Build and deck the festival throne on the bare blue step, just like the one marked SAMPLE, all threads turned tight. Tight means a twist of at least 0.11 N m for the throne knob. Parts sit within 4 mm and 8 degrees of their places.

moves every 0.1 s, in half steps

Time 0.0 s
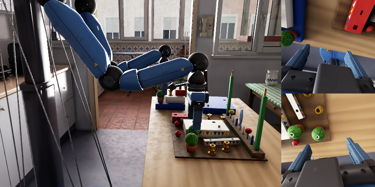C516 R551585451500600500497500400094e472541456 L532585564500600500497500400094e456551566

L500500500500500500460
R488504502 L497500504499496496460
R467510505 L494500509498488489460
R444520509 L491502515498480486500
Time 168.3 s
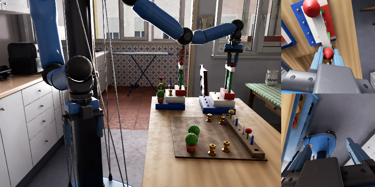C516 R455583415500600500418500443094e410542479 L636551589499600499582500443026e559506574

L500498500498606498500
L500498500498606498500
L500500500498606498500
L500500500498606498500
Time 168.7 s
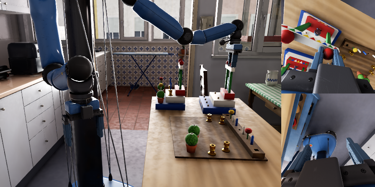C516 R455583415500600500418500443094e410542479 L636551589499600499515499401026e559506574

L500498498498604498500
L500498498498604498500
L500498500498606500500
L498500500498606500500
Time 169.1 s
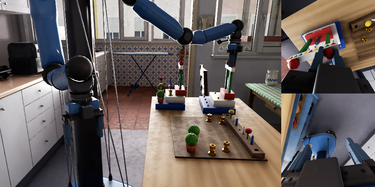C516 R455583415500600500418500443094e410542479 L636551589499600499431499428026e559506574

L498500500498606500500
L498498498498606500500
L498498498498606500500
L498498498498606500500
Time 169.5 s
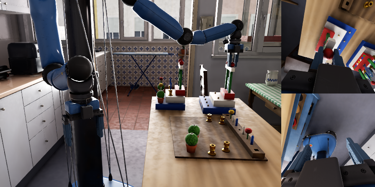C516 R455583415500600500418500443094e410542479 L636551589499600499400499500026e559506574

L500498500498606500500
L500500500498608498500
L498500500498600498500
L498500500500562500500
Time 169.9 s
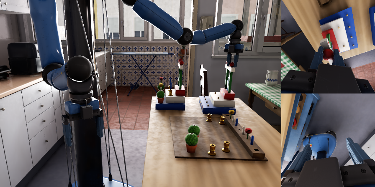C516 R455584415500600500418500443094e410542479 L636551589499600498426501568028e559506574

L500500502500522500500
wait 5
L500500502
hold
hold
L500500502500502500500
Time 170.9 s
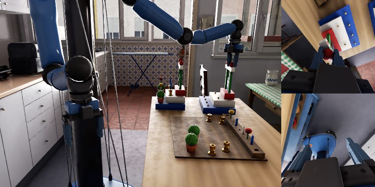C516 R455584415500600500418500443094e410542479 L636551589499600498429501571027e559506574

L500500502500504500500
hold
hold
L500500502500502500511
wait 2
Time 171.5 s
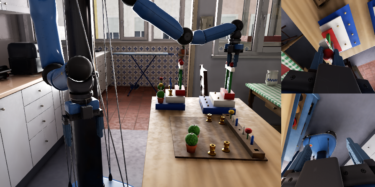C516 R455584415500600500418500443094e410542479 L636551589499600498430501572027e559506574

hold
hold
hold
hold
hold
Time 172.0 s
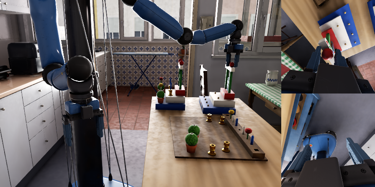C516 R455583415500600500418500443094e410542479 L636551589499600498431501572038e559506574

hold
hold
L498498498
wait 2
L500500500
hold
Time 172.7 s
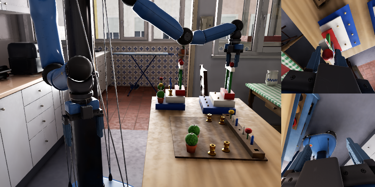C516 R455583415500600500418500443094e410542479 L636551589499600498431501572038e559506574

L500500500500500500462
hold
hold
hold
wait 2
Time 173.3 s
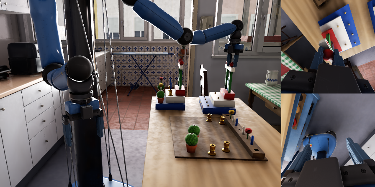C516 R455583415500600500418500443094e410542479 L636551589499600498431501572027e559506574

hold
hold
L500498500500532498500
L500498500500560498500
L500498500500544500500
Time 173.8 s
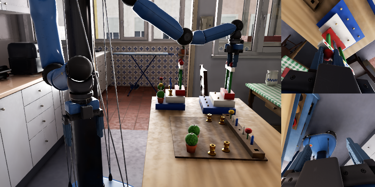C516 R455583415500600500418500443094e410542479 L636551589499600499451501587027e559506574

L500498500500516500500
hold
hold
L498498500500502500512
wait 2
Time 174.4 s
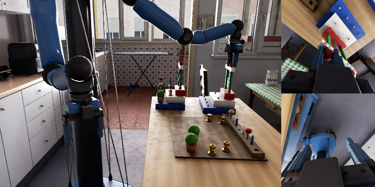C516 R455583415500600500418500443094e410542479 L636551589499600499454501589027e559506574

hold
hold
L500500500
hold
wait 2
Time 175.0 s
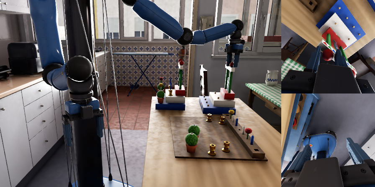C516 R455583415500600500418500443094e410542479 L636551589499600499455501589039e559506574

L500500500500460500500
L500498500500420500500
L498498500500408502500
L498500502500406502500
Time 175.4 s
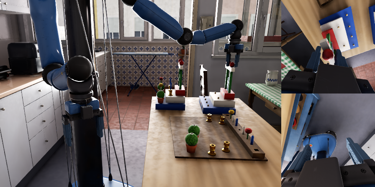C516 R455583415500600500418500443094e410542479 L636551589499600498424501565039e559506574

L500500502502406500500
L500496500502414500500
L500476500500448502500
L500456498500482502500
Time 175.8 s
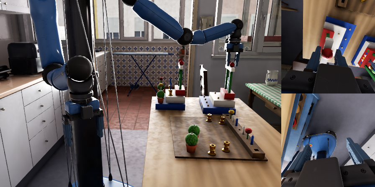C516 R455583415500600500418500443094e410542479 L636549589499600498400499503039e559506574

L501458492500492500500
L501474480500490498500
L501498456500482498500
L499522435500474500500
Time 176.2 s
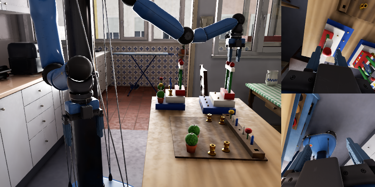C516 R455583415500600500418500443094e410542479 L636543584500600499400500493039e560506571

L492538426500470500500
L486546423500466500500
L478550425500464500500
L471552432500464500500
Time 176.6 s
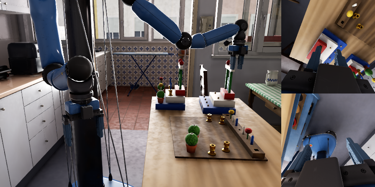C516 R455584415500600500418500443094e410542479 L633553567500600499405500468039e555513563

L466554438500466500500
L461556441500466500500
L456558446500464500500
L451560451500464500500
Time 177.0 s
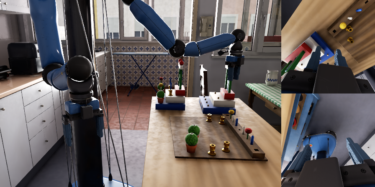C516 R455583415500600500418500443094e410542479 L625566554501600500417500444039e546523556

L446562457500466502500
L443560462500466502500
L440560468500464500500
L437562474500464500500
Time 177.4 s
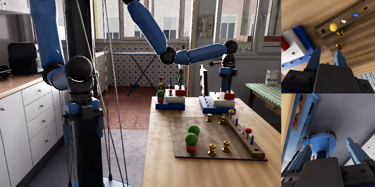C516 R455584415500600500418500443094e410542479 L614578546500600500433500426039e533532553

L436564479500466500500
L438564484500466500500
L441566488500466500500
L448568494500466500500
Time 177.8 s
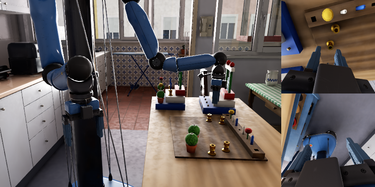C516 R455583415500600500418500443094e410542479 L599594541500600500458500409039e519538553

L466562498500476500500
L484550499498486500500
L496528501
hold
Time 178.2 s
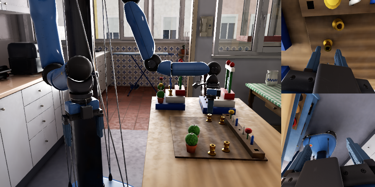C516 R455583415500600500418500443094e410542479 L594605541500600500471500404039e515540554

L500500500500500500500
hold
L500500500
L500512500
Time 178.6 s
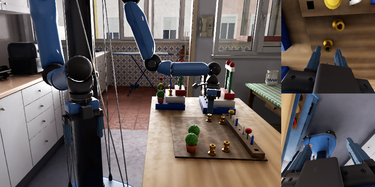C516 R455583415500600500418500443094e410542479 L594606541500600500471500404039e515540554

L500526500
L498532500
L498530500
L500524500
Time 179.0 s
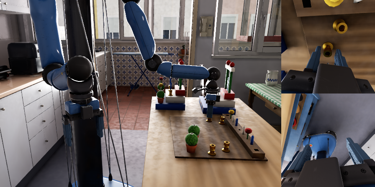C516 R455583415500600500418500443094e410542479 L593613541500600500471500404039e516540554

L500516500
L500508500
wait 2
L500498500500500500462
hold
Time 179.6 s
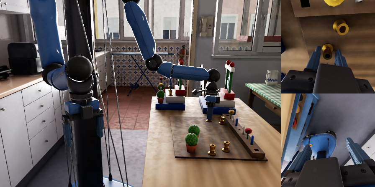C516 R455583415500600500418500443094e410542479 L594614540500600500471500404039e516540554

hold
hold
hold
hold
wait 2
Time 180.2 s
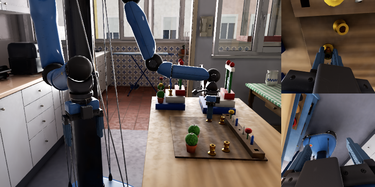C516 R455583415500600500418500443094e410542479 L594614540500600500471500404021e516540554

L499484504
L502468512500498500500
L506462535
L510464562500496500500
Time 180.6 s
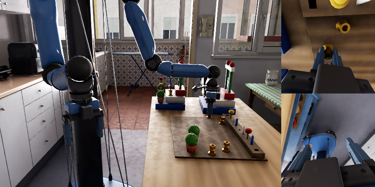C516 R455584415500600500418500443094e410542479 L594609544500600500472500404021e515540555

L515468582500494500500
L518474590500494500500
L519476594502494500500
L519478596502494500500
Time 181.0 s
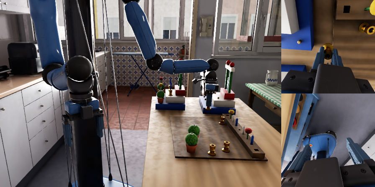C516 R455583415500600500418500443094e410542479 L598603564500600500476500403021e518539560

L517480596
L519482596500496500500
L519482596500494500500
L519484596502494500500
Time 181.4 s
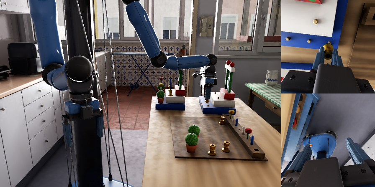C516 R455584415500600500418500443094e410542479 L602599585500600499480499402021e524536567

L519488596502494500500
L519490596500494500500
L518496590500494500500
L514502577
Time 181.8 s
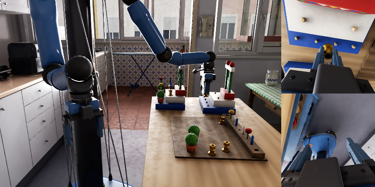C516 R455583415500600500418500443094e410542479 L606597607500600499484499401021e532530577

L510512552502496498500
L506518525
L501512508
hold
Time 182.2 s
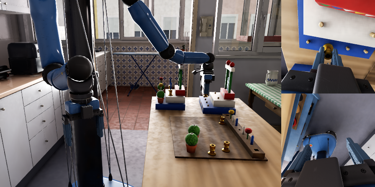C516 R455583415500600500418500443094e410542479 L607600614500600500486500401021e536527581

L498500498
hold
hold
L500506498498500502500
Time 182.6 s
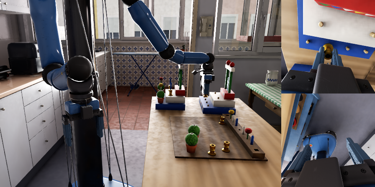C516 R455583415500600500418500443094e410542479 L607600614500600500486500401021e536527581

L501514496
L502514498500500502500
L502514500
L500518500
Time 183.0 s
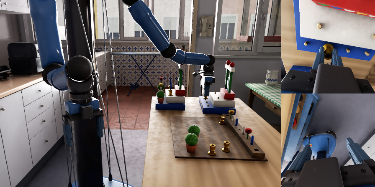C516 R455583415500600500418500443094e410542479 L608604614499600499486499401021e538525582

L498520500
L498512500
hold
hold
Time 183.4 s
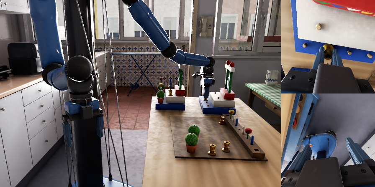C516 R455584415500600500418500443094e410542479 L608606614499600500486500401021e539524582

hold
L500502500500500500514
hold
hold
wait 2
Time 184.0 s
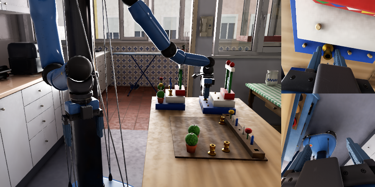C516 R455584415500600500418500443094e410542479 L607607614499600500486500401035e539524582

hold
hold
hold
L500472500
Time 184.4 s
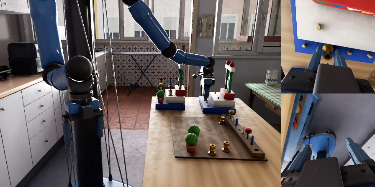C516 R455583415500600500418500443094e410542479 L607606614499600500486499401035e539524582

L500448498500500500505
L499450492
L500460478498498498500
L498472449499498496500
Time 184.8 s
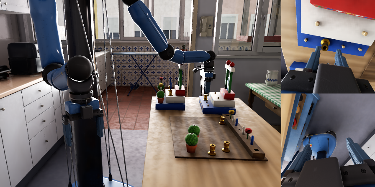C516 R455583415500600500418500443094e410542479 L608596610501600499487499401040e535528580

L497484420499498494500
L496494400499496494500
L497498394499496494500
L495502394499496492500
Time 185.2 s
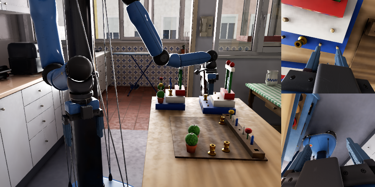C516 R455584415500600500418500443094e410542479 L607594588506600499489500401040e527534570

L497504396499496492500
L497506394499496492500
L497506394499496492500
L497508394497496491500
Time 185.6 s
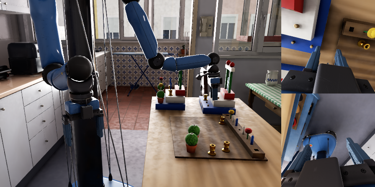C516 R455583415500600500418500443094e410542479 L606595567512599500492501400040e520538561

L497510396497498493500
L499514396499498494500
L499516396499496492500
L499520405499496492500
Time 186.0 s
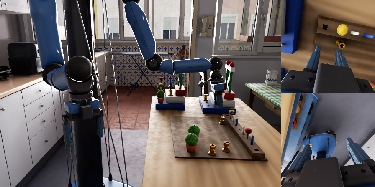C516 R455584415500600500418500443094e410542479 L606599541518598500496501400040e517539554

L501526419499498494500
L506528450499498496500
L507530481
L505520495
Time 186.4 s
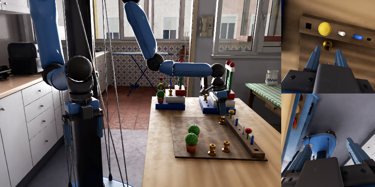C516 R455584415500600500418500443094e410542479 L607606531520598500497501400040e518539551

hold
L500498502
hold
hold
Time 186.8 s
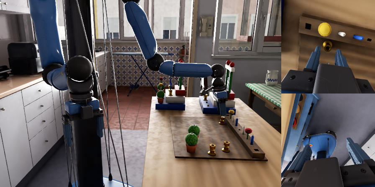C516 R455583415500600500418500443094e410542479 L607606531520598500497500400040e518539551

hold
L502514500
L506528501
L508530501
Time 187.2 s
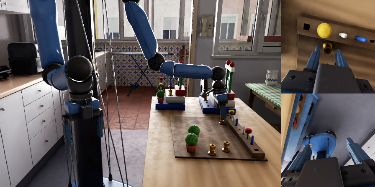C516 R455583415500600500418500443094e410542479 L608610532520598500497500400040e519538550

L506528501
L504524501
L504516499
hold
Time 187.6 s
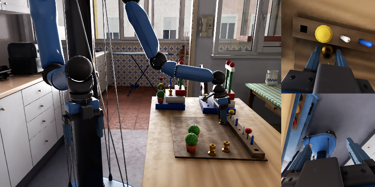C516 R455583415500600500418500443094e410542479 L609614531520598500497500400040e522537550

L500500500
L498500502500500498460
hold
hold
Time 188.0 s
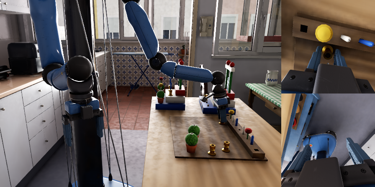C516 R455583415500600500418500443094e410542479 L609614532521598500497500400036e521537550

hold
hold
hold
hold
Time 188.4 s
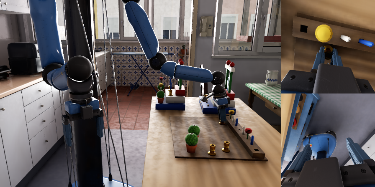C516 R455584415500600500418500443094e410542479 L609614532521598500497500400020e521537550

hold
L499482504
L494466511
L484462536500496502500
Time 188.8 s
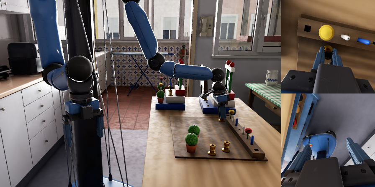C516 R455584415500600500418500443094e410542479 L608610534521598500497500400020e519538551

L473464565500494502500
L472466585500494500500
L474470595500494500500
L480474598500494500500
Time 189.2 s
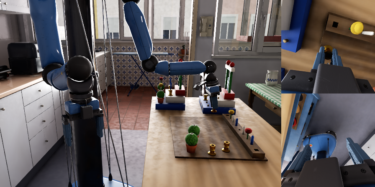C516 R455583415500600500418500443094e410542479 L603603550521598500501500400020e511541556

L485476601500494500500
L493480602502492500500
L500482601502492500500
L507484603500494500500
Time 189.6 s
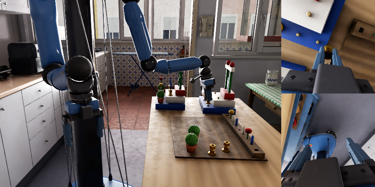C516 R455584415500600500418500443094e410542479 L601598575521598501507500400020e509542561

L514486602500494500500
L517494594502494500500
L521502584502494500500
L517512556
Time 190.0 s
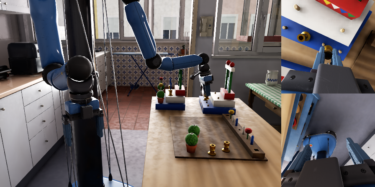C516 R455583415500600500418500443094e410542479 L604598594520598502511500401020e516539568

L510518526500498498500
L503514509
hold
hold
